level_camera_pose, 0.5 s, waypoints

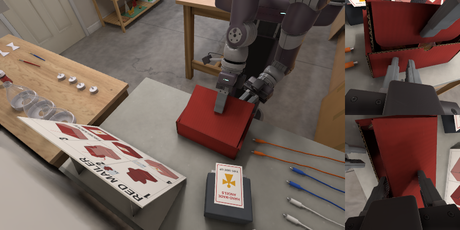R 128 489 393, -16 93 -32, -46 -36 -82, 58. L 207 553 421, -74 38 -55, -60 0 80, 17. Base. Camera 615, -7 80 59, 100 8 0
R532622348484593468454464418058 L552638355426538445440500580017 B500500500

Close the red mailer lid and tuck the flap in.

R532623350491593465453465419062
